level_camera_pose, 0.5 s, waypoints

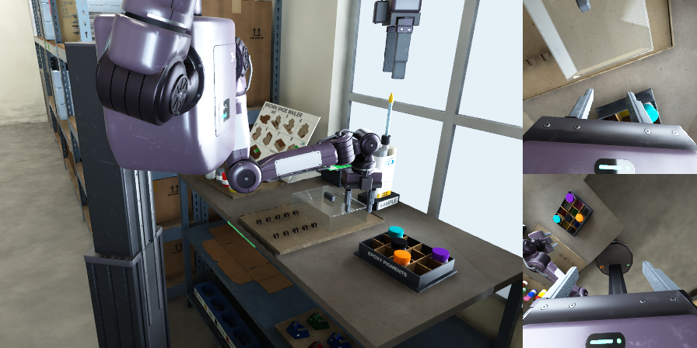R 242 67 744, 0 100 0, -16 0 -99, 110. L 301 508 1085, 0 100 0, 100 0 9, 56. Base. Camera 608, 1 35 94, 100 -1 0
R561517436500600500484500401110 L575627521500600500600500509056 B500500500

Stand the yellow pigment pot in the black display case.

L534627549500600500586500551056
